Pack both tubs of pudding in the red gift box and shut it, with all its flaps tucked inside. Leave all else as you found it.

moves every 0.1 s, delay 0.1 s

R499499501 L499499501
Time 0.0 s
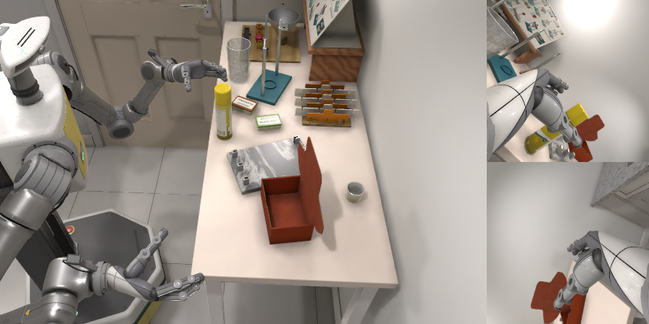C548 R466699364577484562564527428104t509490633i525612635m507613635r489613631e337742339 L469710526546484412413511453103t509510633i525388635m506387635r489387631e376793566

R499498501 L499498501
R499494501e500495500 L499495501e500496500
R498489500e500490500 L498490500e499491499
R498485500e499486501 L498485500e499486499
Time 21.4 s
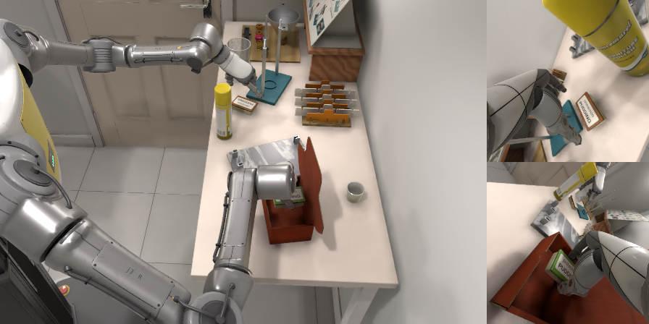C548 R530735430537593505488500599031t513517634i517577636m507549568r489547560e482686322 L500736542518593533413500549068t509507634i517392635m506453580r489457572e384700539

R500529500t501513498 L499528500
R499524500t501513499 L499522499
R499517500t501513499 L499518500
R499511500t501513499 L498513500
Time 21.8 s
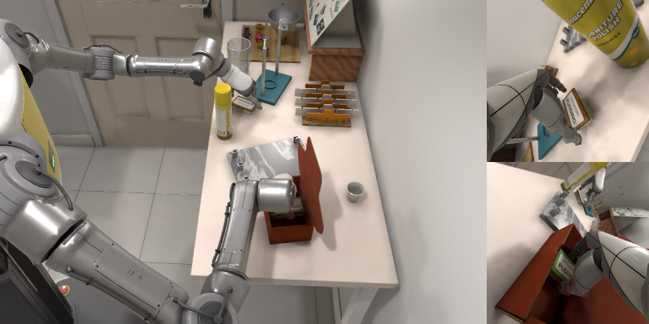C548 R530746430537593505488500599031t513516634i517577636m507549568r489547560e480691324 L500747542518593533412500548068t509507634i517392635m506453580r489457572e383704536

R499507499t501513498 L499508499
R499503497t501513498 L499503499
R499500496t501513498
Rt501513498
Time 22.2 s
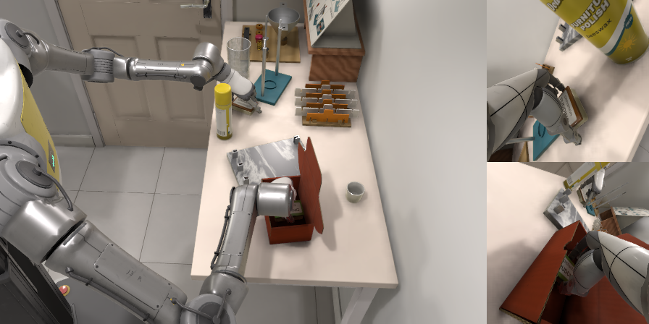C548 R530748429537593505488500599031t513517634i517577636m507549568r489547560e479692323 L500749542518593533412500548068t509507634i517392635m506453580r489457572e383705536

R500499498t501513498
Rt500509499i500490498 Lt501498500i500503500
Rt500503500i500497500 Lt501495500i500506500
Rt500499500i500501500 Lt501495500i500506500
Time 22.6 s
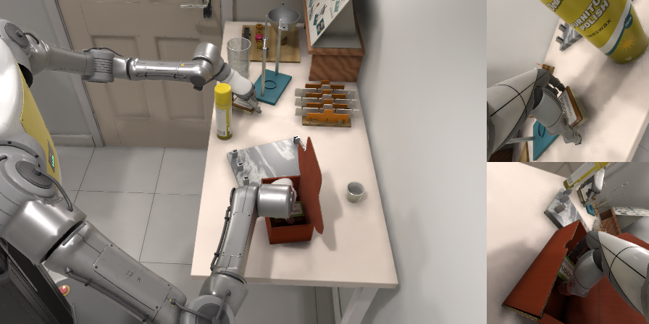C548 R530748429537593505488500599032t513516634i516578636m507549568r489547560e479692323 L500749542518593533412500548061t510503634i517397635m506453580r489457572e383705536

R499499500 Lt501495500i500506500
Ri501501500 Lt501495500i500506500
Rt500499500 Lt501494500i500506500
Rt499498500i500503500 Lt501494500i500506500
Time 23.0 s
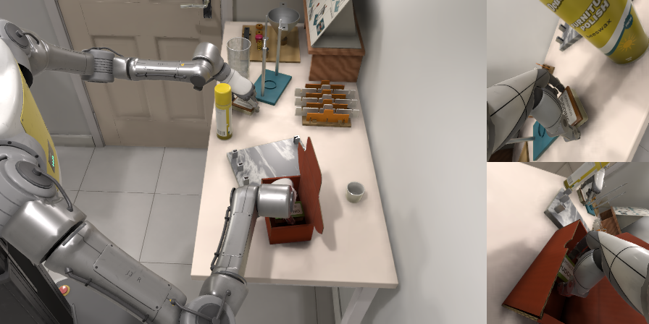C548 R530748429537593505488500599035t513514634i517580636m507549568r489547560e479692323 L500749542518593533412500548052t511497634i517403635m506453580r489457572e383705536

Rt499494500i500509500m500499504r500499503 Lt500498500i500502500
Ri499509500m500498507r500499506 Lt500494501i500507501m500500499r500500499
Rt500498500m500498508r500499506 Lt500489501i500512501m500500496r500500497
Rt500501500m500499507r500499506 Lt500486500i500514500
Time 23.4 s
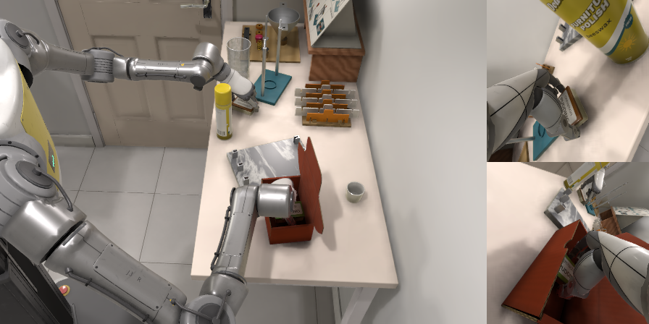C548 R530748429537593505488500599043t512509634i516589636m507547575r489545566e479692323 L500749542518593533412500548050t511496634i516405636m506453578r489457570e383705536

Rt501503500m500500505r500498505 Lt500486500m500500497r500500497
Rm500500504r500498504 Lt500486500i501513500m501500497r500500497
Rt500502500 Lt500487500m501500497r500500497
Lt500487500m500500497r500500497
